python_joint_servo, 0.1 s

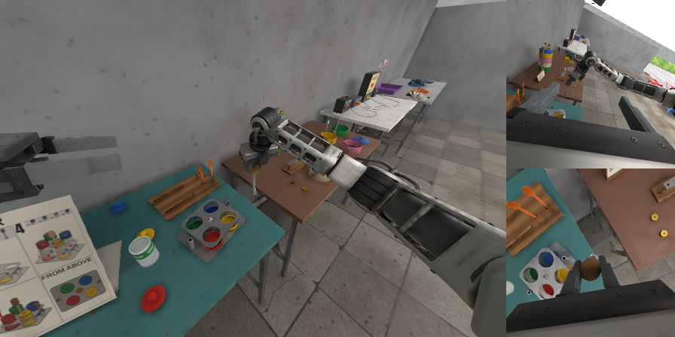R joints 65 22 -54 76 -130 90 28, 598 -133 200, 33 7 -94, 21 -98 1, 31. L joints 29 29 12 131 -87 84 -4, 387 141 432, 40 -90 -19, -89 -43 16, 110. Torso joints 472. Base. Camera 125 -20 560, 78 -18 -60, -23 -97 0
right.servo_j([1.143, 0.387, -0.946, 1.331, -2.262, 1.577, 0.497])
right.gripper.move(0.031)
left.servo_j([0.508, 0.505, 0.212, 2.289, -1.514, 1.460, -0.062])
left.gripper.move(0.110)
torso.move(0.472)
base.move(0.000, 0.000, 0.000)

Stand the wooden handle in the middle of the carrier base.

right.servo_j([1.148, 0.376, -0.951, 1.347, -2.261, 1.592, 0.513])
right.gripper.move(0.020)
left.servo_j([0.531, 0.536, 0.195, 2.302, -1.536, 1.473, -0.014])
